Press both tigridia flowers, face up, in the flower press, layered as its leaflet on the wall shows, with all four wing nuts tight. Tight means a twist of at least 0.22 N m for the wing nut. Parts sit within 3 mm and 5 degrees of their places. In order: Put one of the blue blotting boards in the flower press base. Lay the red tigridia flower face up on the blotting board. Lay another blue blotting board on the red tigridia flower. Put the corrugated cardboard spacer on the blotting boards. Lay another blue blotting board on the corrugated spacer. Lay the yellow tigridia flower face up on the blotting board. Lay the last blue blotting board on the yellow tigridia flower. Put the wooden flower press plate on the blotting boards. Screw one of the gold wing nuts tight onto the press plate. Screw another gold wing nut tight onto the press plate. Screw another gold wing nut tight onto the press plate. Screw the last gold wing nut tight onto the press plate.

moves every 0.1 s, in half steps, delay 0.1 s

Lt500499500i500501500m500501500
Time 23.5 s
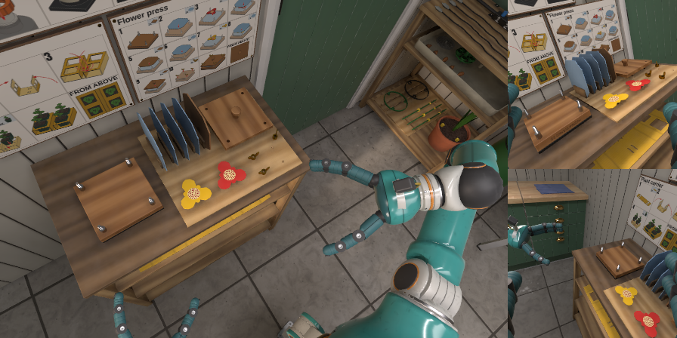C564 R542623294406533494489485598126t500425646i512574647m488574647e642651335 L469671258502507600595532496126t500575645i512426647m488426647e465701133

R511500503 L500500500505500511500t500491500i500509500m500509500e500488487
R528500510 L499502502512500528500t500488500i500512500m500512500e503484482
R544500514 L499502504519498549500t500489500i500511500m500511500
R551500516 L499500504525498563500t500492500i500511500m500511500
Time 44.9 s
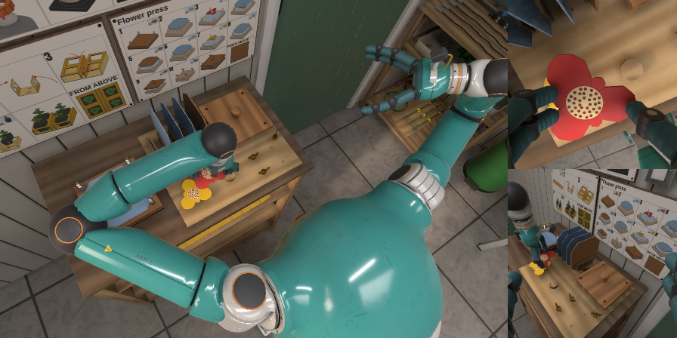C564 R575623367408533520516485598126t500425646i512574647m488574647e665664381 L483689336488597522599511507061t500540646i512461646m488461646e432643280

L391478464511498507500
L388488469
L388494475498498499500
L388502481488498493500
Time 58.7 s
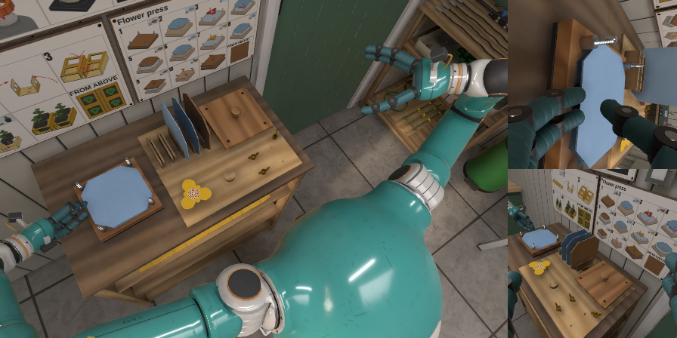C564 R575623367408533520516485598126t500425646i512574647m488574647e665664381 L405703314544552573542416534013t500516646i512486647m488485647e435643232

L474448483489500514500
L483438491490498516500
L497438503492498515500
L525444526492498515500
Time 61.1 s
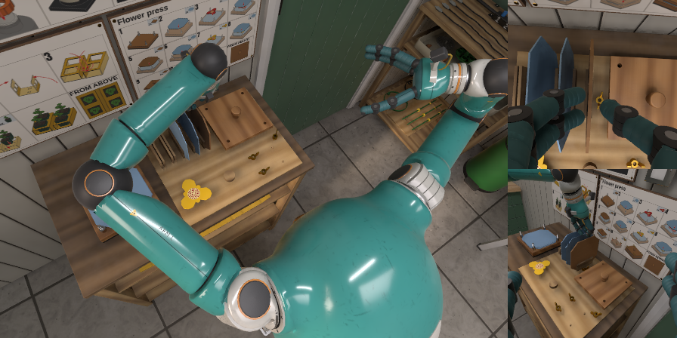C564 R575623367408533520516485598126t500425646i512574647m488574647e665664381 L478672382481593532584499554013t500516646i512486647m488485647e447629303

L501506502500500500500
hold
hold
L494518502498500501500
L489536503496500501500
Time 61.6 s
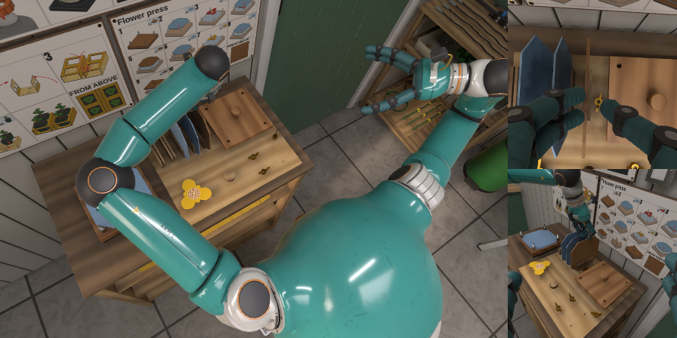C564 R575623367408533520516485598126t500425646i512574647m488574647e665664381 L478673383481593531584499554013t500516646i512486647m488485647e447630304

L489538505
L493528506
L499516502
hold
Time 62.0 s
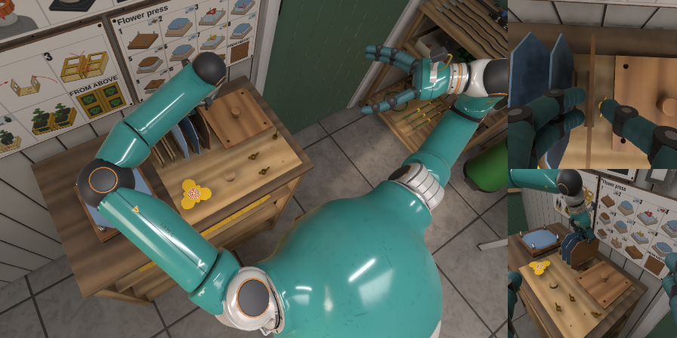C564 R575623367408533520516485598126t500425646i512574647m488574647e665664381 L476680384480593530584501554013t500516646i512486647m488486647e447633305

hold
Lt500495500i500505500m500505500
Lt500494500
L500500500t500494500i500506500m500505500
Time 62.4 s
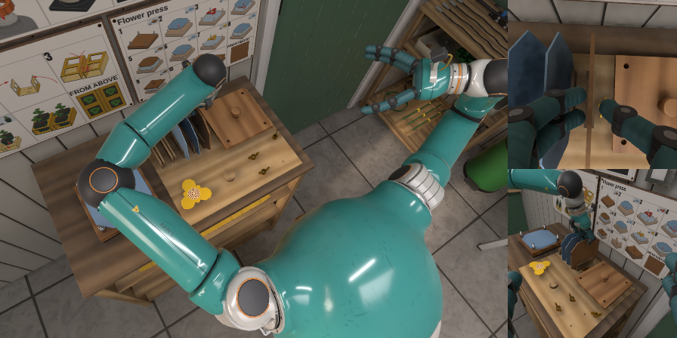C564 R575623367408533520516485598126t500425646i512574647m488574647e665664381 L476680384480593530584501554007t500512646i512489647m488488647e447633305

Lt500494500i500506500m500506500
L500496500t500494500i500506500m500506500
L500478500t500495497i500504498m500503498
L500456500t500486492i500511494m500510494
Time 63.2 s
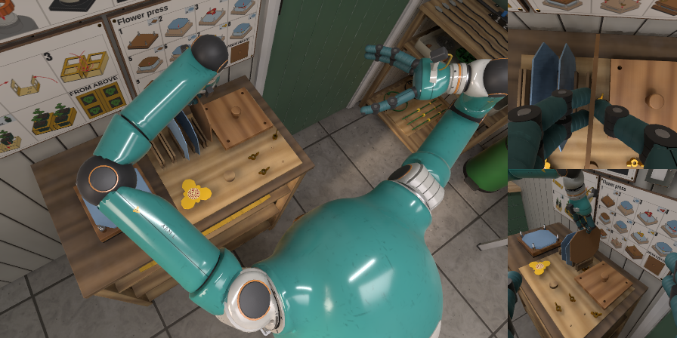C564 R575623367408533520516485598126t500425646i512574647m488574647e665664381 L478664380480593530584501553000t500507645i512493646m488492646e449625303

L549460420t500477487
L556460410
L552458409
L538456411499498498500e498466459
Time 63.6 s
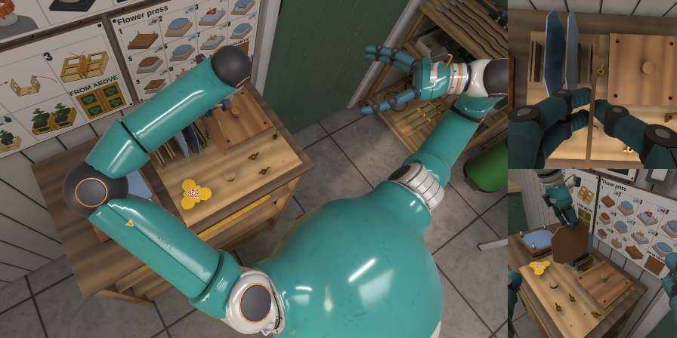C564 R575623367408533520516485598126t500425646i512574647m488574647e665664381 L490655362480593531585501553000t500507645i512493646m488492646e448618296

L508460410504498493500e480478433
L474468407509498489500e459500404
L443482415512498484500e447524378
L423496425515498481500
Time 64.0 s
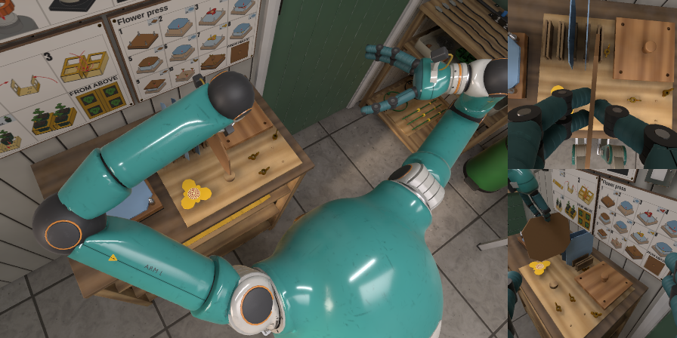C564 R575623367408533520516485598126t500425646i512574647m488574647e665664381 L486648342486592537583491554000t500507645i512493646m488492646e440618275

L411508435517496480500
L408516444516496478500
L408520450518496476500
L408524457520498475500
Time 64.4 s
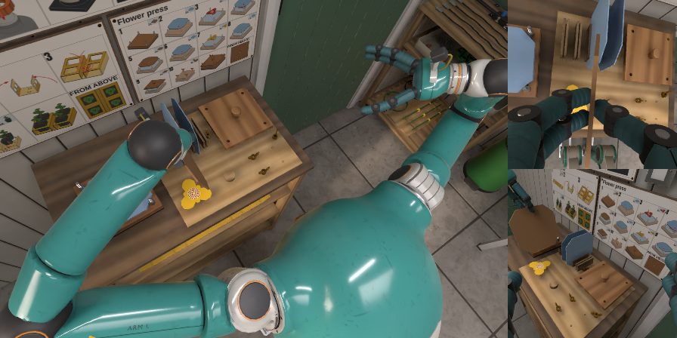C564 R575623367408533520516485598126t500425646i512574647m488574647e665664381 L467651330501587549578469554000t500507645i512493646m488492646e435630240

L407528461520498475500
L408532465520498475500e544528391
L409536469519498473500
L410538471519500473500
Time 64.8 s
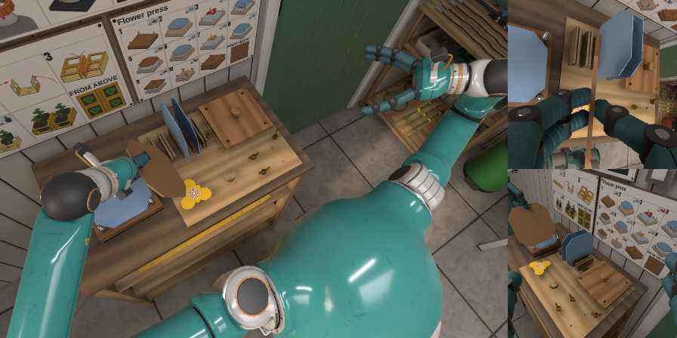C564 R575623367408533520516485598126t500425646i512574647m488574647e665664381 L447658322517577562569446548000t500507645i512493646m488492646e444637216

L408542473517500474500
L412546478517500472500
L413550482517502472500
L416556484517504474500
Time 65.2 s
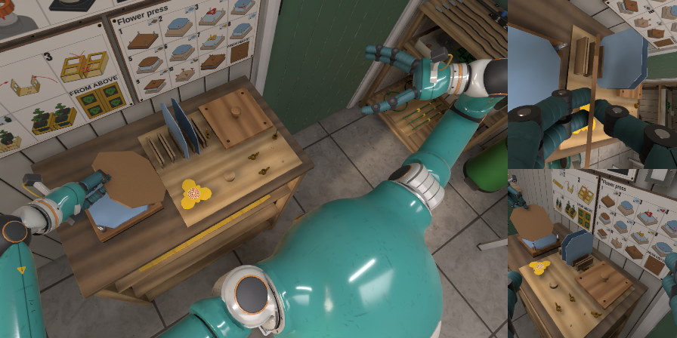C564 R575623367408533520516485598126t500425646i512574647m488574647e665664381 L428667317533562572555426539000t500507645i512493646m488492646e446639212

L419562489515504475500
L425568493513504475500
L440572501513504479500
L456572505509502483500
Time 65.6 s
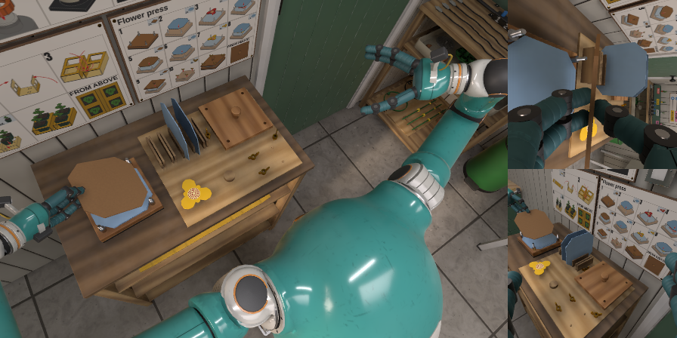C564 R575623367408533520516485598126t500425646i512574647m488574647e665664381 L412682316546545577540413528000t500507645i512493646m488492646e439640222

L476558505507502488500
L493540504
L501520504501500498500
L502506501
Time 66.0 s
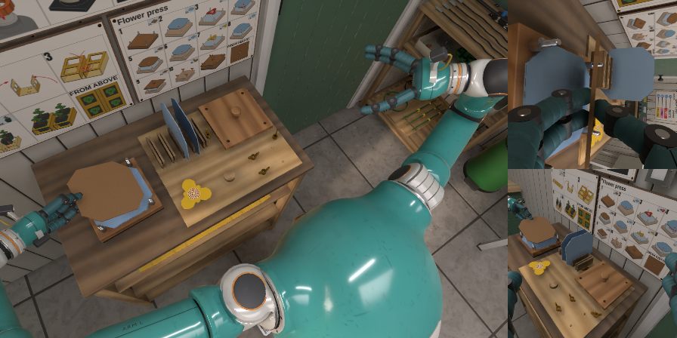C564 R575623367408533520516485598126t500425646i512574647m488574647e665664381 L409691317549540578535409524000t500507645i512493646m488492646e436641230

hold
hold
L505510503503500495500
L508522506503498491500
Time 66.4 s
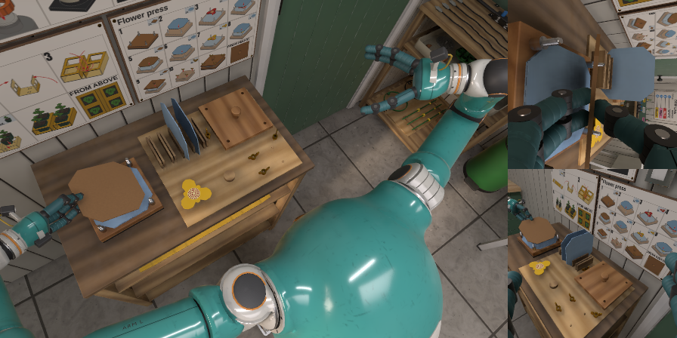C564 R575623367408533520516485598126t500425646i512574647m488574647e665664381 L409692317550538578533409524000t500507645i512493646m488492646e436641230

L510530505503498489500
L509530503504498486500
L505524503
L502518501
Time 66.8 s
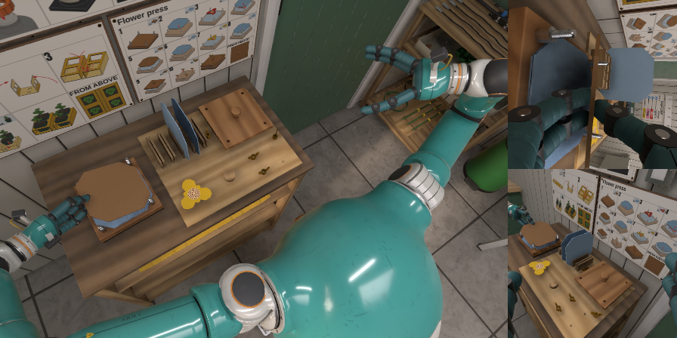C564 R575623367408533520516485598126t500425646i512574647m488574647e665664381 L411697318551532580525406522000t500507645i512493646m488492646e434643233

hold
hold
L500500500499500498500
hold
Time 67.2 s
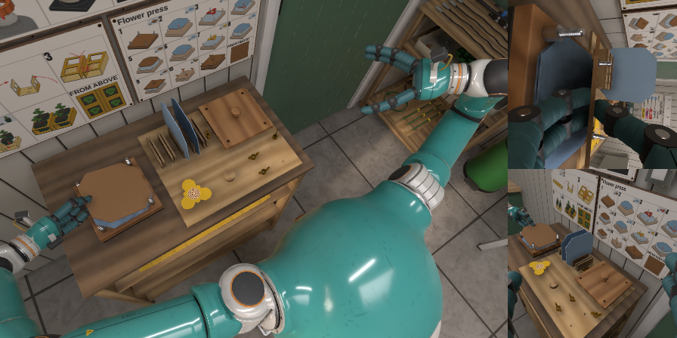C564 R575623367408533520516485598126t500425646i512574647m488574647e665664381 L411698318551532580525406522000t500507645i512493646m488492646e434643234

hold
Lt500483491i500514493m500514493
Lt500494497i500505498m500505498
Lt500501500i500499500m500499500
Lt500502500i500498500m500498500
Lt500503500i500497500m500497500
Lt500504500i500496500m500496500
Lt500505500i500496500m500496500
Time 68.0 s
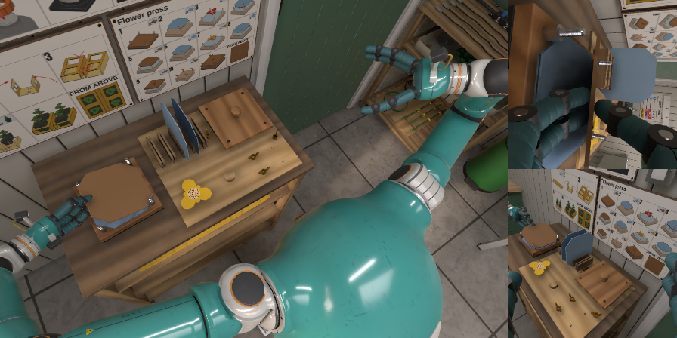C564 R575623367408533520516485598126t500425646i512574647m488574647e665664381 L411699318551532580524406522005t500512645i512489646m488489646e434643234

hold
Li500498500
hold
L500502500501500502500
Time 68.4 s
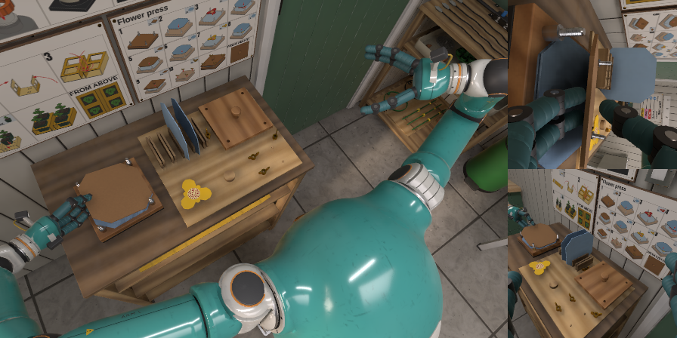C564 R575623367408533520516485598126t500425646i512574647m488574647e665664381 L411699318551532580524406522012t500515645i512486647m488486646e434643234

L498504499496500507500
L495506497490500516500
L494510495489500518500
L492514494490498516500
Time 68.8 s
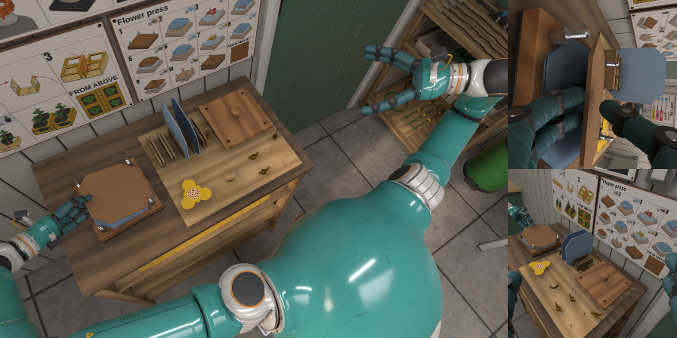C564 R575623367408533520516485598126t500425646i512574647m488574647e665664381 L410700318548541578533410527012t500515645i512486647m488486646e435642232

L487514491491500511500
L481512487494500508500
L476506482495500506500
L471494480497500503500
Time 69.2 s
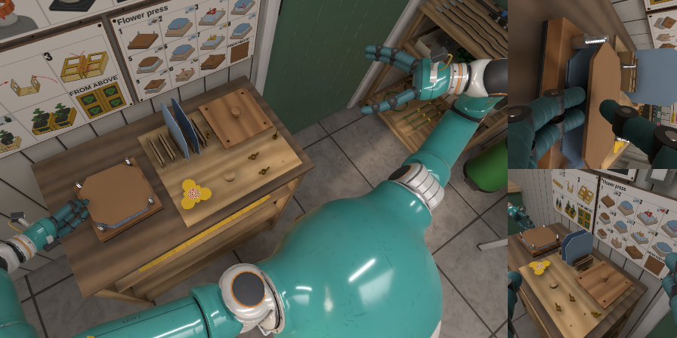C564 R575623367408533520516485598126t500425646i512574647m488574647e665664381 L406703315545548575539414532012t500515645i512486647m488486646e435642232

L471470481494500508500
L475450485490500516500
L480438489490498516500
L491436498492498515500
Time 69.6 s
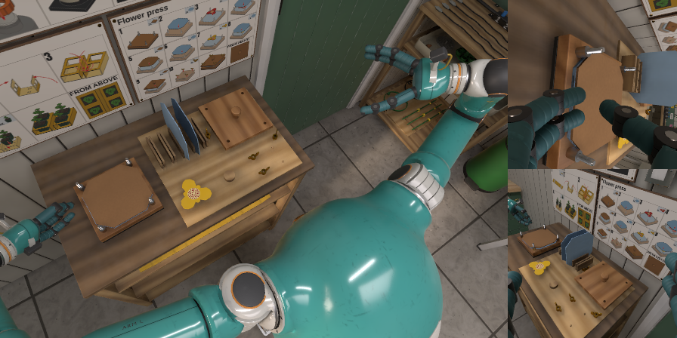C564 R575623367408533520516485598126t500425646i512574647m488574647e665664381 L401694311540556572546420537012t500515645i512486647m488486646e436641228

L517440522491498517500
L545446545487498521500
L561452557485498525500e509496483
L565458562484496530500e503500495
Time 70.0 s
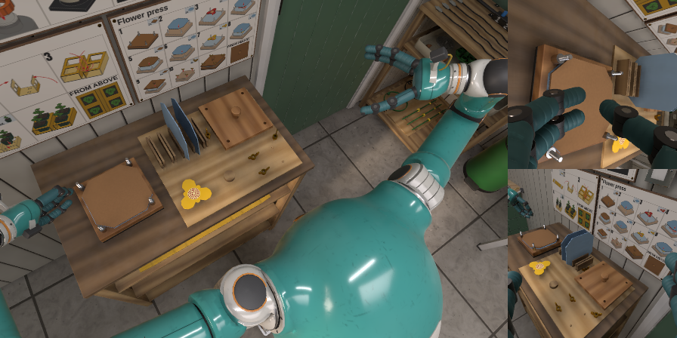C564 R575623367408533520516485598126t500425646i512574647m488574647e665664381 L409682319529569567558432545012t500515645i512486647m488486646e439639223

L568464565482496530500
L570468565480496531500
L570470567480498529500
L571472569481500527500
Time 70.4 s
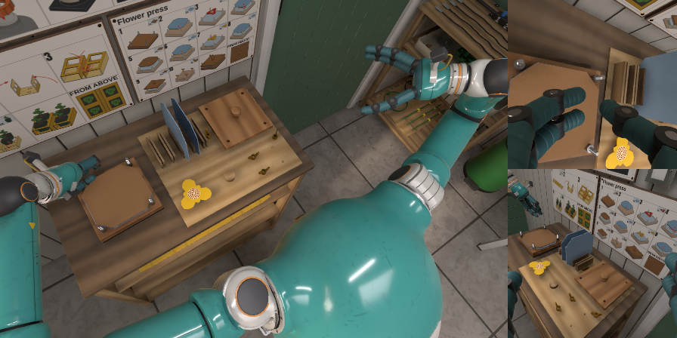C564 R575623367408533520516485598126t500425646i512574647m488574647e665664381 L423675333509583555571455555012t500515645i512486647m488486646e437637230

L573476570481502527500
L576478571481502527500e484468599
L578478573482504522500e492462607
L579480576485506519500e503460614
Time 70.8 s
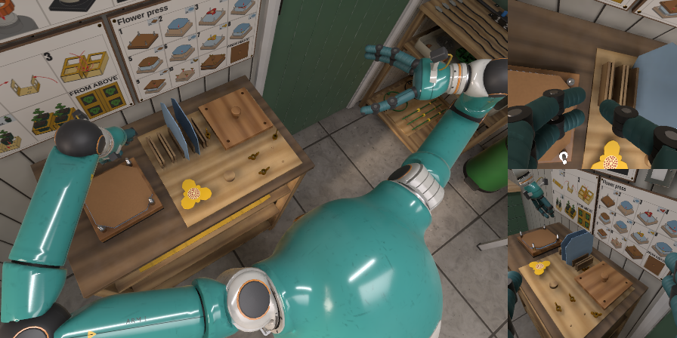C564 R575623367408533520516485598126t500425646i512574647m488574647e665664381 L439670349493590543578479558012t500515645i512486647m488486646e433630251

L582486578486508517500
L582488580488508514500
L577498577489506512500
L566512568491506511500
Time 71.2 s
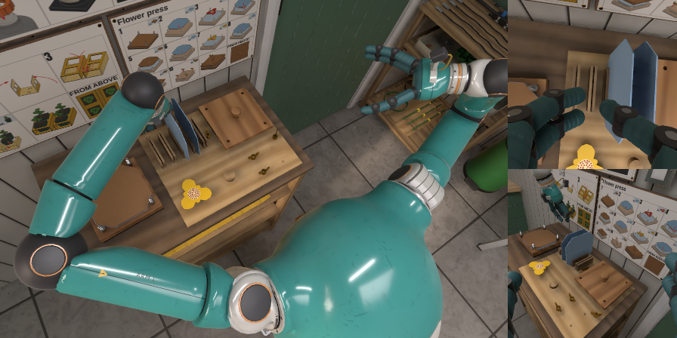C564 R575623367408533520516485598126t500425646i512574647m488574647e665664381 L457668366485593534583494555012t500515645i512486647m488486646e438623278

L541522546494504508500
L518528524497502503500
L505518509
L501506502500500500500
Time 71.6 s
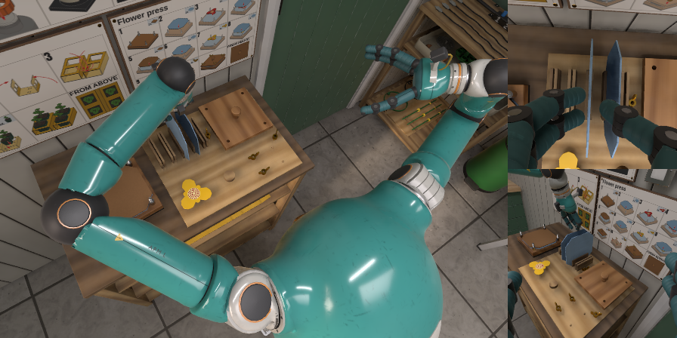C564 R575623367408533520516485598126t500425646i512574647m488574647e665664381 L462673373481593531584499554012t500515645i512486647m488486646e441624288

hold
hold
L496518501498500501500e500500500
L492536502497500503500e500506506
L493538504497500503500e498510507
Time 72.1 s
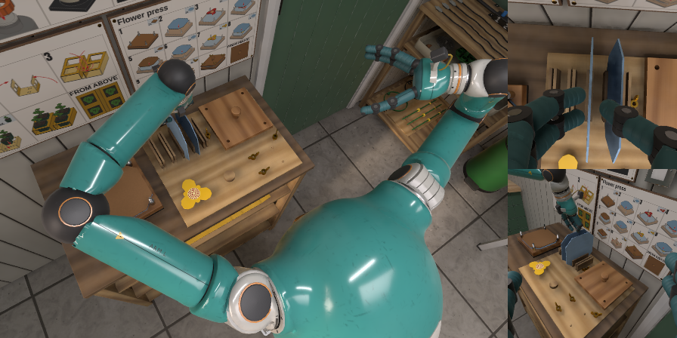C564 R575623367408533520516485598126t500425646i512574647m488574647e665664381 L461677373480593530584501554012t500515645i512486647m488486646e441624288

L495528504
L498516501
hold
L500500500
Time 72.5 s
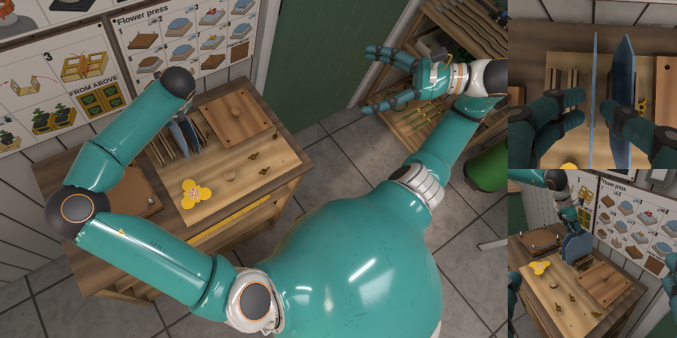C564 R575623367408533520516485598126t500425646i512574647m488574647e665664381 L461681373480594529584501554012t500515645i512486647m488486646e441626289

hold
Lt500496500i500504500m500504500
Li500505500
Lt500496500i500505500m500505500
Lt500496500i500505500m500505500
Lt500496500i500505500m500505500
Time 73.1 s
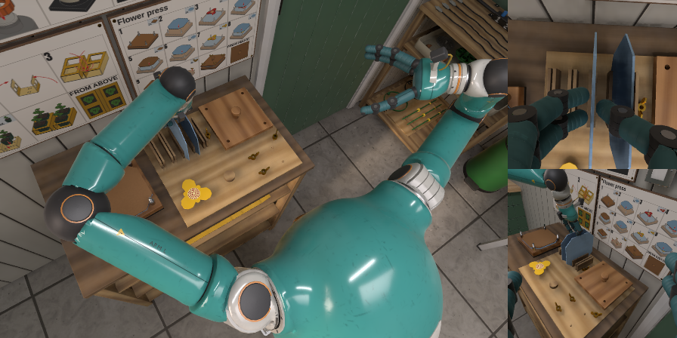C564 R575623367408533520516485598126t500425646i512574647m488574647e665664381 L461681373480594529584501554004t500511645i512490647m488490647e441626289

Lt500496500i500505500m500505500
L500496500t500499500i500501500m500501500
L500476500t500491495i500507496m500507496
L500452500t500482490i500514493m500513493
